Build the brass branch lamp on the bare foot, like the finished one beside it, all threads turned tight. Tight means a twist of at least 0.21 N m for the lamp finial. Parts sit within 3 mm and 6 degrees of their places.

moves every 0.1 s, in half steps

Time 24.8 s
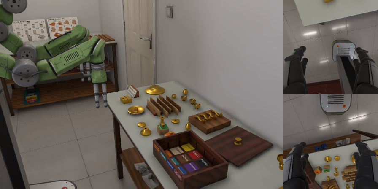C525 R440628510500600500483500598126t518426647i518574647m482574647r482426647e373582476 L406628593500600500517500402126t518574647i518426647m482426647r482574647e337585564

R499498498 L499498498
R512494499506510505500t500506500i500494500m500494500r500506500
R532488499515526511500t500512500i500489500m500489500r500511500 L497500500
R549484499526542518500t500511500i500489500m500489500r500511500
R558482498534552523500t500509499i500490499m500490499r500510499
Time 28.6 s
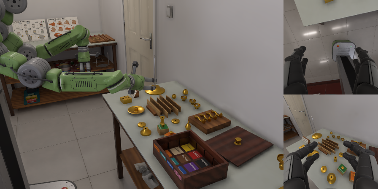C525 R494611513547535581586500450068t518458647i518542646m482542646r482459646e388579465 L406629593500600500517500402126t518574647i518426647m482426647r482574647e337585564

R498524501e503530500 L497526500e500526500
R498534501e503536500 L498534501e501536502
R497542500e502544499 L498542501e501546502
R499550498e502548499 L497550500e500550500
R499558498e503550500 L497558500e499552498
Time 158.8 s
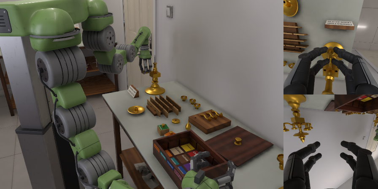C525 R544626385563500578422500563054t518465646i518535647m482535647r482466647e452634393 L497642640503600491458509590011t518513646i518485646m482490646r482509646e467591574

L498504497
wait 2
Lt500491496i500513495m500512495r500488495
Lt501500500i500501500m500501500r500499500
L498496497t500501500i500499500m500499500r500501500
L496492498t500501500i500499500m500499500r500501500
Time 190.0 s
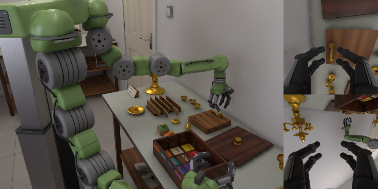C525 R543626385563500578422500563054t518465646i518535647m482535647r482466647e452634393 L594659538512599507412513455031t519523646i518477646m482477647r482523646e510591523

L500502500
hold
hold
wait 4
L497498502
hold
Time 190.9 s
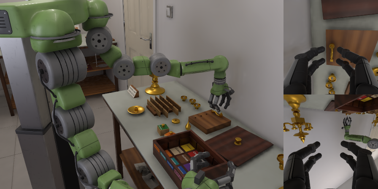C525 R543626385563500578422500563054t518465646i518535647m482535647r482466647e452634393 L595659538512599506412514455031t519523646i518477646m482477647r482523646e510592523

hold
hold
L498516504t500496500i500505500m500505500r500496500
L500534507
L499542506t500498500i500501500m500501500r500499500
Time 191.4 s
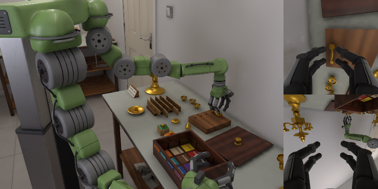C525 R543626385563500578422500563054t518465646i518535647m482535647r482466647e452634393 L595664539512599506412513455023t519520646i518481646m482480647r482520646e511593524

L500538503t500495499i500507498m500507498r500493498
L498528501t500499500i500501500m500501500r500498500
L497516500t500496499i500507498m500507498r500493498
L497508500t500490497i500515495m500515495r500486495
Lt500501501i500498501m500498501r500502501
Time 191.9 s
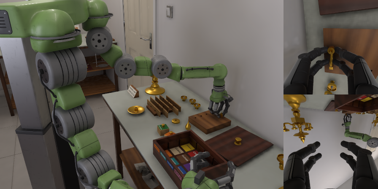C525 R543626385563500578422500563054t518465646i518535647m482535647r482466647e452634393 L595670539512599506412514455014t519516646i518486645m482491644r482512644e512595524

Li500495502
Lt500503501i500495502m500490503r500508503
Li500497501m500496501r500503501
Li500499500
Lt500495500i500506500m500505500r500495500
hold
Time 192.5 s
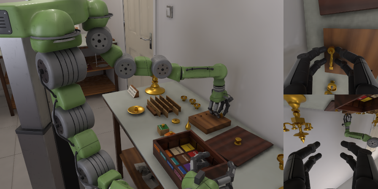C525 R543626385563500578422500563054t518465646i518535647m482535647r482466647e452634393 L595670539512599506412514455020t519518647i518482647m482482647r482518647e512595524

Lt500495500i500506500m500505500r500495500
Lt500500499i500501499m500505500r500495500
Lm500505500r500495500
Lm500505500r500494500
Lm500506499r500500499
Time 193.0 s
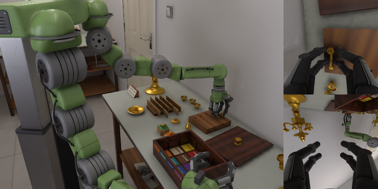C525 R543626385563500578422500563054t518465646i518535647m482535647r482466647e452634393 L595670539512599506412514455016t519516646i518484647m482490647r482512647e512595524

Lt500498499i500506498m500505498r500494497
Lt500491497i500516494m500514493r500484493
Lt500484493i500524489m500523487r500475487
L496488501t500482493i500525488m500525486r500472486
L496474501r500473486
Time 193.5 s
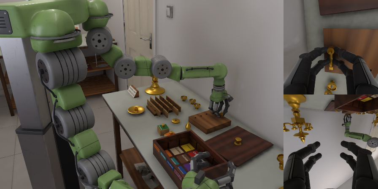C525 R544626385563500578422500563054t518465646i518535647m482535647r482466647e452634393 L595668539512599506412514455012t519514646i518486646m482492646r482511646e511595524

L497450500t500484493
L497418500
L496394498500490500500e500468497
L495384494500472500500e505466494
Re502498499 L495382489500456500500e510450490
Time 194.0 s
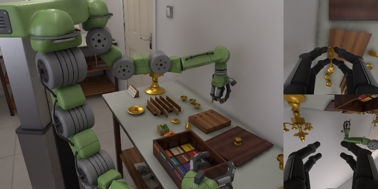C525 R543626385563500578422500563054t518465646i518535647m482535647r482466647e452633393 L594644538512599508419515443012t519514646i518486646m482492646r482511646e510589523

L494382485501448502500e516444488
L491392484500450503500e521448488
Re502498499 L493404487498458501500e517450493
L496424491500468500500e517458493
L494444492500478500500e515472494
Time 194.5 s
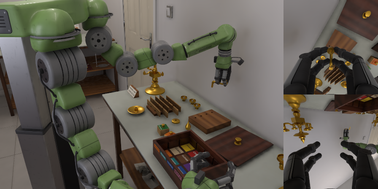C525 R543626385563500578422500563054t518465646i518535647m482535647r482466647e452633393 L593620535508599512446514417012t519514646i518486646m482492646r482511646e513576521

L495462494498488501500e512480496
L496480498498494501500e509488499
L497490500e506492498
Le505496496
hold
hold
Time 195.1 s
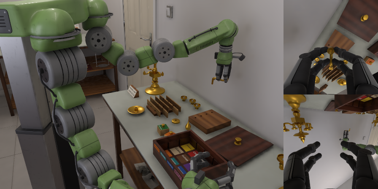C525 R543626385563500578422500563054t518465646i518535647m482535647r482466647e452633393 L593616534507599512450514415012t519514646i518486646m482492646r482511646e514573520

hold
B500501501
B498507510
L497498502t500483492m500524487r500474487 B495517527
B491527545
B488535557
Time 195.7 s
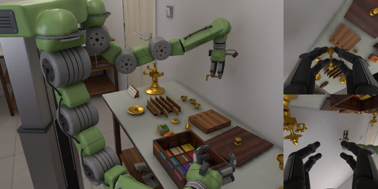C525 R548627399557500582418500557054t518465646i518535647m482535647r482466647e456633402 L587616552506599513456514411012t519514646i518486646m482492646r482511647e509574534

B487538561
B488536557
B491529547
L500494483503500500500 B494519531
B498508514
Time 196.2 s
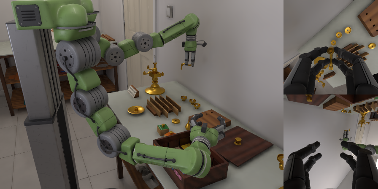C525 R553625446541501591409501541054t518465646i518535647m482535647r482466647e464633428 L562617603504599512473513404012t519514646i518486646m482492646r482511647e491573567

B501508513
B504517527
B505530545
L492506526 B506539557
B506543561
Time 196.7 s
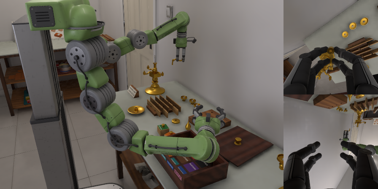C525 R559626472529500596404500529054t518465646i518535647m482535647r482466647e471633447 L549616629501599515485515402012t519514646i518486646m482492646r482511647e481574588

B506540558
B505532547
B503520530
B501507512
hold
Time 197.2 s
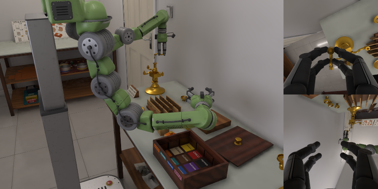C525 R559625511515500599401501515054t518465646i518535647m482535647r482466647e477633470 L526617665500599513500513401012t519514646i518486646m482492646r482511647e465574611

hold
hold
hold
hold
hold
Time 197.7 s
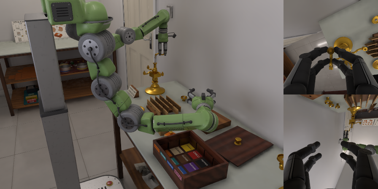C525 R560626510515500599401500515054t518465646i518535647m482535647r482466647e477633470 L527616664499599514500514401012t519514646i518486646m482492646r482511647e466574611

hold
hold
hold
R504506468497506502500 L501516492500484500500
R509514437492512506500 L504536485500468500500
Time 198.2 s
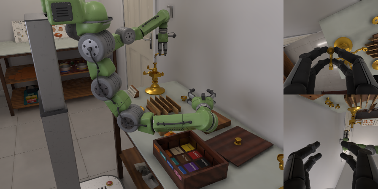C525 R560627507516501599401500516054t518465646i518535647m482535647r482466647e476633469 L527617663499599514504514401012t519514646i518486646m482492646r482511647e466574611

R513520409487518509500 L505548479500456500500
R515524395485522513500 L506546478500452500500t499483491m500523488r500475487e511516492
R518526388483526515500e503498480 L508540480500456500500e514522495
R519526387481528514500e504490468 L505534484500462500500
R518524388479530515500 L503526488502472499500
